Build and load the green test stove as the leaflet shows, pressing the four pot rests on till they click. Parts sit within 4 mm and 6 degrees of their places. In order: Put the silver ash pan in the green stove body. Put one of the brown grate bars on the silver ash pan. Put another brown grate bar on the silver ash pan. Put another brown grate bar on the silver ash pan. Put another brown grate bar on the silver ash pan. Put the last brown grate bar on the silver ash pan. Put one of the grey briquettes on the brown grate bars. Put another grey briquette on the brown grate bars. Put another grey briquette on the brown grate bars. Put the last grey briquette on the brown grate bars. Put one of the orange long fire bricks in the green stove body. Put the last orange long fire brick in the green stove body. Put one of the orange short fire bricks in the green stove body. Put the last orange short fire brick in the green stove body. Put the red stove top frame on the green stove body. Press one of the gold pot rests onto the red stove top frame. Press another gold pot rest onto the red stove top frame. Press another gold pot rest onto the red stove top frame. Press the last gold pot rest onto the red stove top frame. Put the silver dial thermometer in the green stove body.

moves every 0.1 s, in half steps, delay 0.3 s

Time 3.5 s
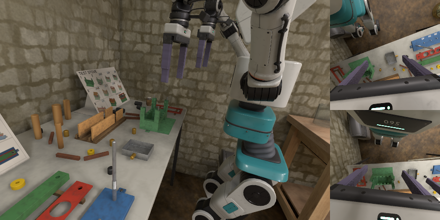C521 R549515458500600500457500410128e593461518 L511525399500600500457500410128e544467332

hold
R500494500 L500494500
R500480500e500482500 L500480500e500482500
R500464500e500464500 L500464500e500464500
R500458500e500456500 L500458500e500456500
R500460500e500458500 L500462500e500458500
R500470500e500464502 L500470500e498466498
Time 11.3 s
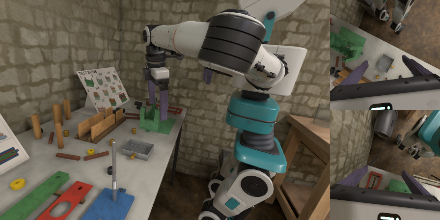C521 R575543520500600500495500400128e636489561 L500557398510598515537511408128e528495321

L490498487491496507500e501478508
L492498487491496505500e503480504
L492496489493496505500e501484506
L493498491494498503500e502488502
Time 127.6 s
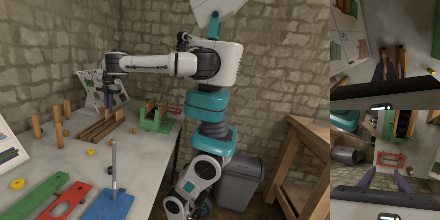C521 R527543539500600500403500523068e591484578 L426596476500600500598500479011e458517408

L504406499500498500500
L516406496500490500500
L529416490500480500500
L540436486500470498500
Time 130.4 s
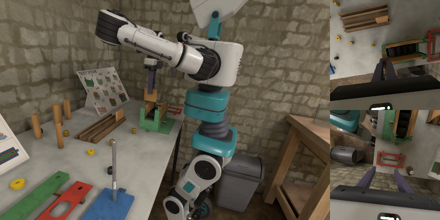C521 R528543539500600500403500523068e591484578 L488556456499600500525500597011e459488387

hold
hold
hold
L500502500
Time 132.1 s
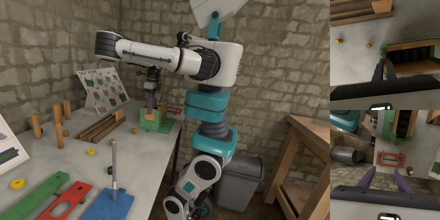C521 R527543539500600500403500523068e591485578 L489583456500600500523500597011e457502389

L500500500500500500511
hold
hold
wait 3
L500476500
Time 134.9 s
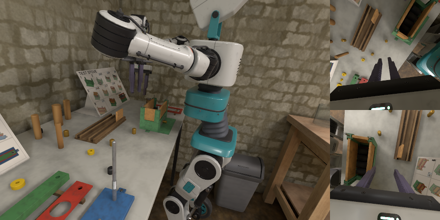C521 R464568489498599485403501522068e523487545 L473546423500600500592500540022e472496350

R444538459494500503500
R464544475496500503462
R480544489
R494540497
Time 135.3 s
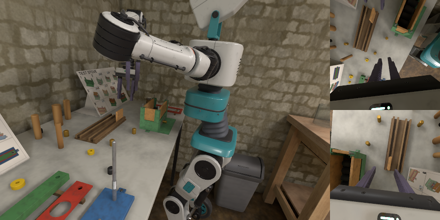C521 R448575475496598481403501523068e513497528 L470543419500600500596500528022e475497347

R498524502
hold
hold
hold
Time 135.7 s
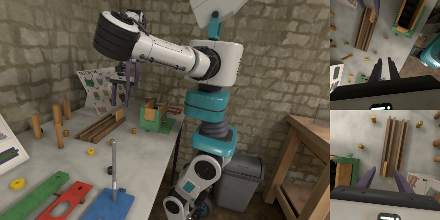C521 R443584472496598480403500523068e510505522 L470543419500600500596500529022e475497347

hold
hold
R502524498500502500500e499504496
R502546498500504500500
R502552498500504500500
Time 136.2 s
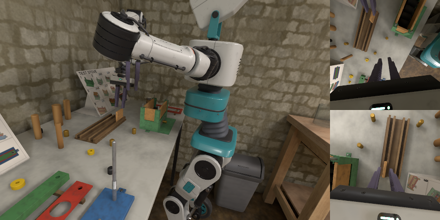C521 R443585472495598480403500523030e510505522 L470543419500600500596500529022e474497347

R500542500
R500524500
R498508500
hold
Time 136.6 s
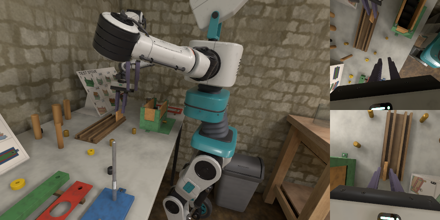C521 R443594472495598480403500525030e510508521 L470543419500600500596500529022e474497347

R500500500500500500470
hold
hold
hold
hold
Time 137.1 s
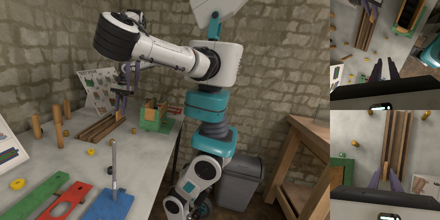C521 R443596472495598480403500525030e510510521 L470543419500600500596500529022e474497347

hold
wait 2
R500476500
R500448500
R500420500
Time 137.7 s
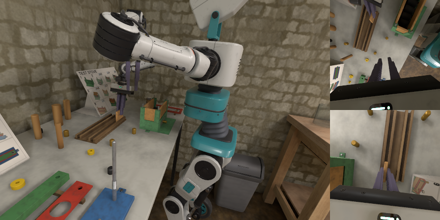C521 R443596472495598480403500525011e510510521 L470543419500600500596500529022e474497347

R504406501500498500500
R515406508500488500500
R526418514500478500500
R537440521500472498500
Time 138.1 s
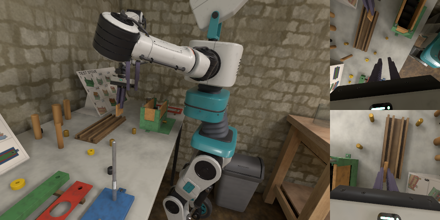C521 R443586472495598480403500525011e510504522 L470543419500600500596500529022e474497347

R544460526500466498500
R546474526500464500500
R548480526500464500500
R548486528500464498500
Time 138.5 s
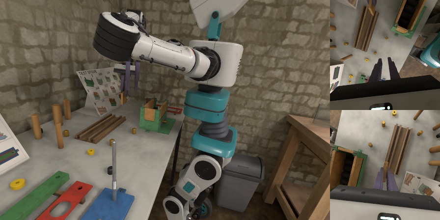C521 R450567475498598479400500508011e513494528 L470543419500600500596500529022e474497347

R546488528500462498500
R546488526500462498500
R548490528502464498500e520486529
R548492528500464500500
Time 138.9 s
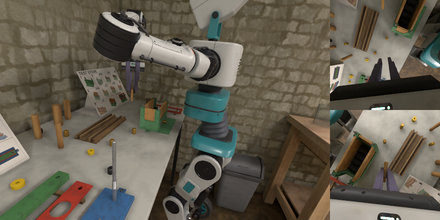C521 R460563481504598479402499480011e518491538 L470543419500600500596500529022e474497347

R546492528500464500500
R546492528500464498500
R546490528500464498500
R546490528500464500500
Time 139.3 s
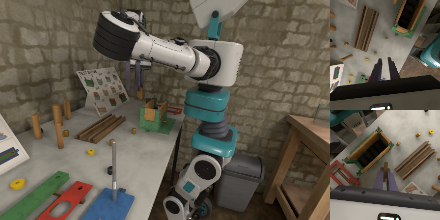C521 R471561487509598481412499453011e523489546 L470543419500600500596500529022e474496347

R546492528502464500500
R546492528502464498500
R546490528500464498500
R544490528500464500500
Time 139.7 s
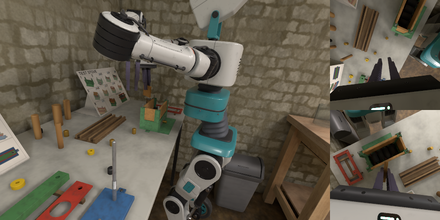C521 R481559494514598485428499430011e528489552 L470543419500600500596500529022e475497347

R545492530500464500500
R547494530500464498500
R544496528500464498500e525496521
R538508523500470498500
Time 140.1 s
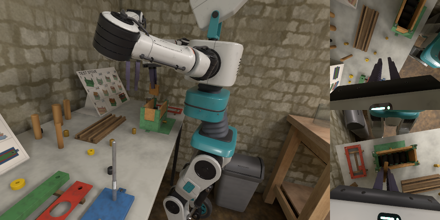C521 R491557500517598490450500413011e533489558 L470543419500600500596500529022e475497347

R529522518502478500500
R516534510502488500500
R505536503
R502524500
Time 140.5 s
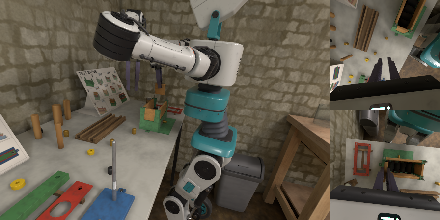C521 R500558506520598494473500404011e539489563 L470543419500600500596500529022e475497347

hold
hold
hold
R498502498
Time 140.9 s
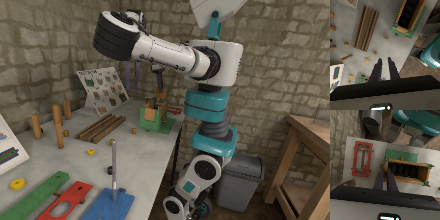C521 R502564506520598496477500403011e539492564 L470543419500600500596500529022e475497347

R498506498
R500512500
R500518500
R500532500
R500546500
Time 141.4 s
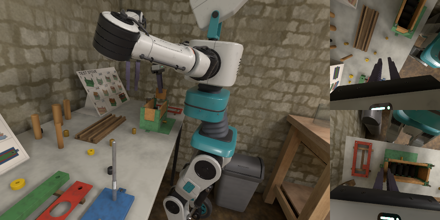C521 R501565506520598495477500403011e539493564 L470543419500600500596500529022e474496347

R500558500e494520499
R500562500
R500548500
R502530500
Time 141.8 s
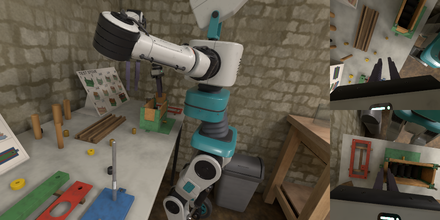C521 R501574506520598495476500403011e538496564 L470543419500600500596500529022e474497347

R500512500
hold
hold
R500500500500500500511
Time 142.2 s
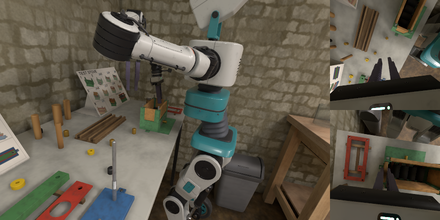C521 R501583506520598495477500403011e537501564 L470543419500600500596500529022e474497347

hold
hold
hold
hold
hold
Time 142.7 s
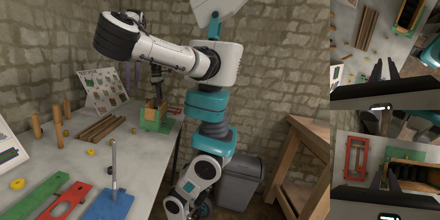C521 R501583506520598495477500403022e537501564 L470543419500600500596500529022e474497347

R500478500
R500452500
R500432500
R500428502500500500510
R506442513500500502500
R512466529501500504535
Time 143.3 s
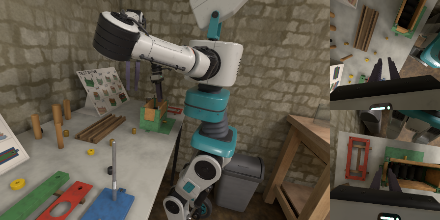C521 R501578506520598495476500403022e537499564 L470543419500600500596500529022e474497347

R521496550501500508500
R528518569503500510532e569504543
R533530578504500512500e581510545
R534536582504500514534e591520544
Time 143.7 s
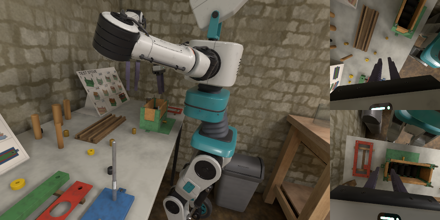C521 R503566509518598496476500403053e542493567 L470543419500600500596500529022e474497347

R534544582504500514500e596528539
R533550576504500512522e591528530
R527560565503500510500
R521570552503500508500
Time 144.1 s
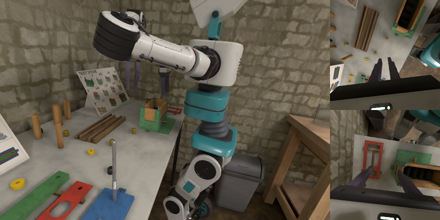C521 R510571526509600498476500403105e560496577 L470543419500600500596500529022e475496347

R512574529
R503572510
R500560502
R500544500500500502500
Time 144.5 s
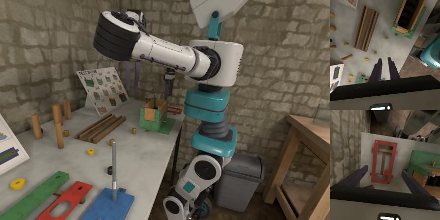C521 R515582539501600499476500403127e577503581 L470543419500600500596500529022e475497347

R500522500
R500506500
hold
hold
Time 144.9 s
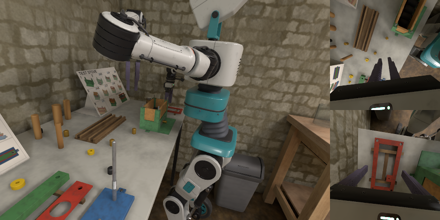C521 R516598542500600500476500403127e576508582 L470543419500600500596500529022e474497347

R500516498
R500534498
R500538500
R500530500
